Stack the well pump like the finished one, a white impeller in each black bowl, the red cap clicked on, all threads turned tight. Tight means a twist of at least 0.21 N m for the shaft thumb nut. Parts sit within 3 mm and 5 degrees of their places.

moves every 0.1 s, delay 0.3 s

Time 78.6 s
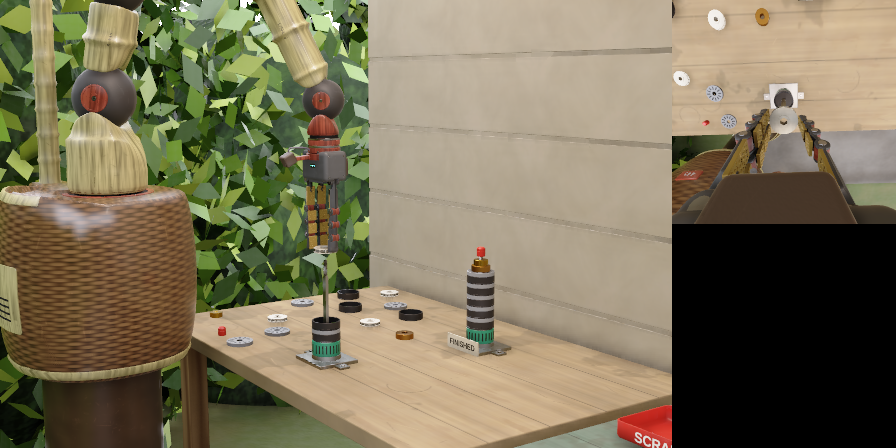C509 R489587731500600500553500415045e435429736

R497518500
R498516500
R498514500
R499518500
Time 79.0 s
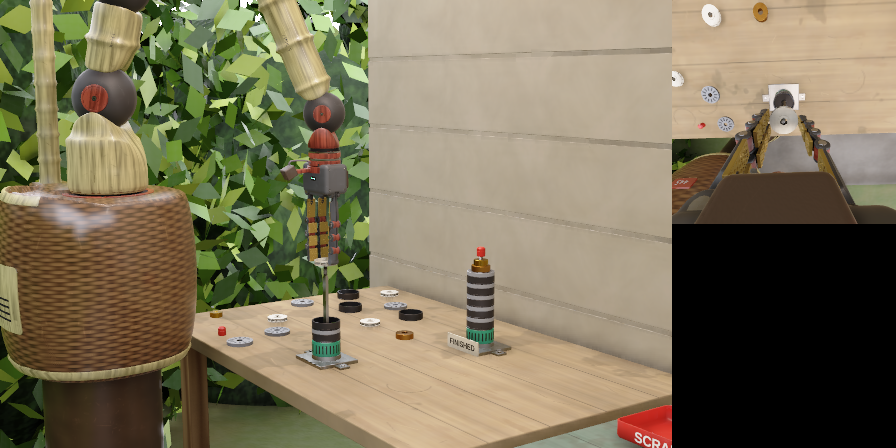C509 R489594731500600500553500415045e440433736

R498525500
R498531500
R499533500
R498531500
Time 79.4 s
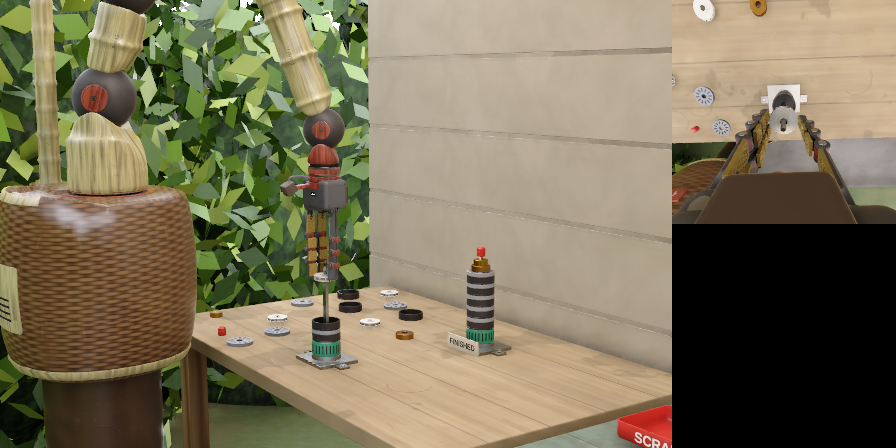C509 R489602731500600500553500415045e445438735

R498526500
R498518500
R498510500500500500511
R498503500
